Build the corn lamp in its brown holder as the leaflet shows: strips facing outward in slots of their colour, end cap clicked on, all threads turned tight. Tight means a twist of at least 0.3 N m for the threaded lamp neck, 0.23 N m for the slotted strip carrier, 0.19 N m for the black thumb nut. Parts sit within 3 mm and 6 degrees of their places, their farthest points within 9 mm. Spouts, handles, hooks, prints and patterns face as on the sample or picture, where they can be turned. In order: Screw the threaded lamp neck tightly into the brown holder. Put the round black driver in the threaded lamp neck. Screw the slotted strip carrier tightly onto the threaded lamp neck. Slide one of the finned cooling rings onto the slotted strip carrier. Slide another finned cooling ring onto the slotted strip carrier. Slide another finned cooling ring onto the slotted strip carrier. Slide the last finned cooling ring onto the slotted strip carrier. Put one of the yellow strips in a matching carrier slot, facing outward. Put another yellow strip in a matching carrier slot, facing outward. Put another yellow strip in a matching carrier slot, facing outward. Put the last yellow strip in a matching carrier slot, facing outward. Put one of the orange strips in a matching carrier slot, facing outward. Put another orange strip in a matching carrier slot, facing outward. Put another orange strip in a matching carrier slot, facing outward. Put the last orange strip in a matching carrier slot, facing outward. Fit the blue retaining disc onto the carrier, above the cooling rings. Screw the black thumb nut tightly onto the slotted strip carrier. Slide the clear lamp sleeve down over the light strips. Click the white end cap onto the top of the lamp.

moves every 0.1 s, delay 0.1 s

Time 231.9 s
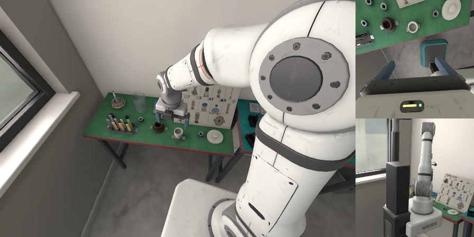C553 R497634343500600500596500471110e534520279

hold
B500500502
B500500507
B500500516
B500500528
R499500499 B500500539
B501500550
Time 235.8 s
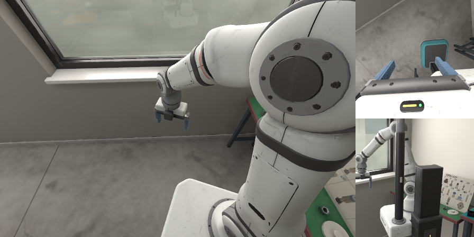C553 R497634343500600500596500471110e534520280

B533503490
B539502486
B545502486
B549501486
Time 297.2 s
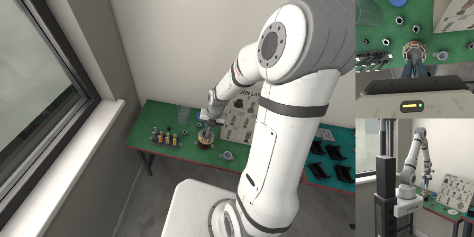C553 R542662354500600499594500466015e545527301

R499500499501559499500
R499500499501559499500
R499500499501559499500
R499500499501560500500
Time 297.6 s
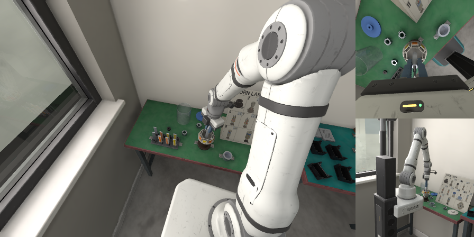C553 R542663354500600499539500408015e545527301

R499500500500560500500
R499500500500559500500
R499500500500559500500
R499500500500559500500
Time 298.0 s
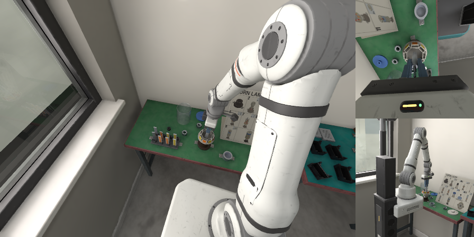C553 R542663354500600500458500409015e545527302

R499500500500559500500
R499500500500548500500
R500500500500527500500
hold
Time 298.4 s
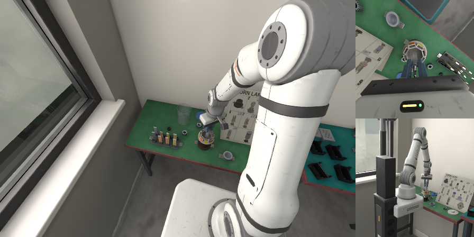C553 R542663354500600500407500464015e545527301

hold
hold
R500500499500501500510
hold
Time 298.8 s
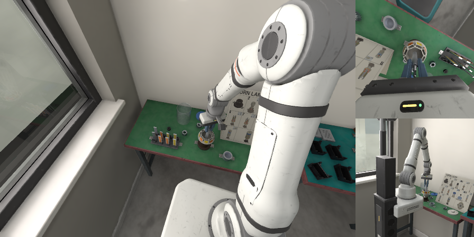C553 R542663354500600500404500470015e545527301

hold
hold
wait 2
R500487500
R500473500
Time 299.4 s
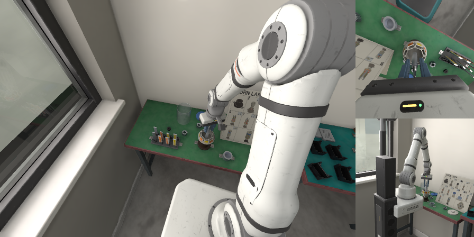C553 R542663354500600500404500471025e545527301

R500459500
R500453500500500500525
R500458500
R503469499
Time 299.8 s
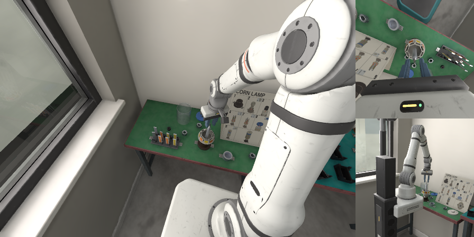C553 R542648354500600500404500471025e546522290

R515485496500497500500
R530498493501492500500
R542510489504482501500
R548517487505474502500
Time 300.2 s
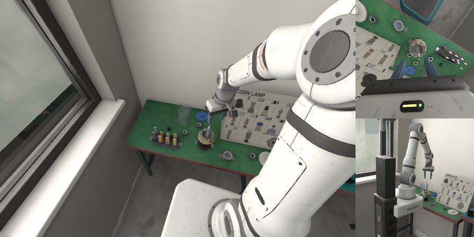C553 R548640352500600501406500467050e548519283

R549521486506468503500
R549523487506466504500
R547525487505465505500
R546526487504465505500
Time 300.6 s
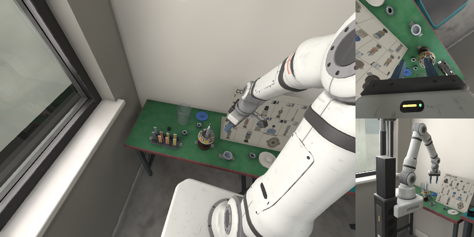C553 R567648347493599508427500432050e556520283

R545528487504465505500
R544530486503465506500
R542532486502465507500
R540535486501465507500
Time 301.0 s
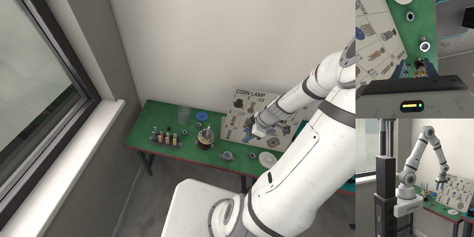C553 R586660342480598507467500406050e571525293

R537538486500465507500
R533542487500465507500
R526545490499470506500
R519546492499477504500
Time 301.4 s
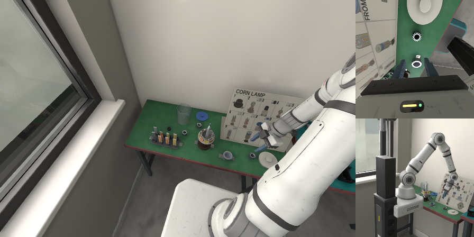C553 R601675336469595495515500401050e589539304

R511538495499486502500
R505527498
R501514500
hold
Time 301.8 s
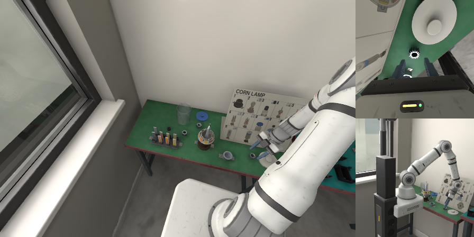C553 R606691334466593486537500407050e599552312

hold
hold
hold
R500505499
R500511499
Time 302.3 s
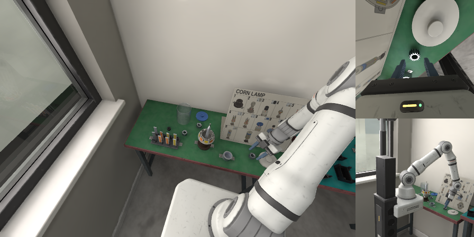C553 R606692334467593487537500407050e600553313

R500514500
R500512500
R500507500
hold
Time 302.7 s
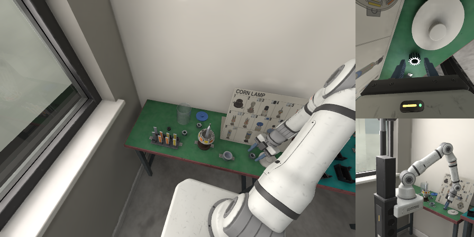C553 R606697334467593487537500407050e602556315

hold
R500500500500499500460
R500500500500499500460
R500500500500500500460
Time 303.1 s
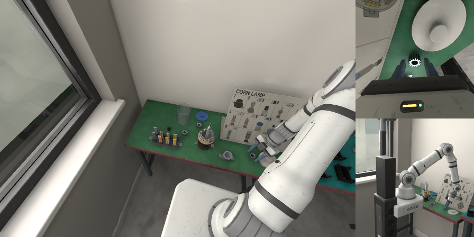C553 R606698334467593486537500407045e602557315

R500499500500500500460
hold
hold
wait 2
R499488500
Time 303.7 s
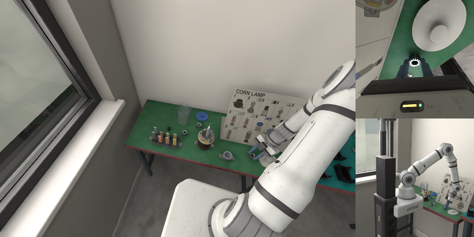C553 R606697334467593486537500407032e602557315

R498475501
R493461504
R487454508
R480452512
